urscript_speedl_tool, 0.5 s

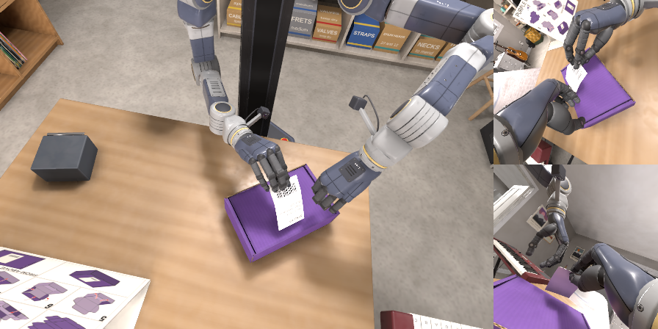R 113 547 274, 51 47 -72, 27 -88 -38, 0, tips 15 41 124, 20 51 126, 4 53 124, -12 48 121, -28 49 110. L 223 563 265, 12 99 6, 88 -14 46, 31, tips 15 -24 124, 21 -70 126, 4 -70 126, -13 -70 121, -28 -72 109. Base. Camera 1475, 5 86 50, 100 -5 0

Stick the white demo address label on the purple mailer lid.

speedl(in_tool([-0.002, -0.011, 0.003, 0.00, 0.00, 0.00]), a=5) # right
rq_move(255) # right
set_thumb([0.000, 0.000, 0.000]) # right
set_index([0.000, 0.000, 0.000]) # right
set_middle([0.000, 0.000, 0.000]) # right
set_ring([0.000, 0.000, 0.000]) # right
set_little([0.000, 0.000, 0.000]) # right
speedl(in_tool([0.000, 0.000, 0.000, 0.00, 0.00, 0.00]), a=5) # left
rq_move(171) # left
set_thumb([0.000, 0.000, 0.000]) # left
set_index([0.000, 0.000, 0.000]) # left
set_middle([0.000, 0.000, 0.000]) # left
set_ring([0.000, 0.000, 0.000]) # left
set_little([0.000, 0.000, 0.000]) # left
set_base([0.000, 0.000, 0.000])
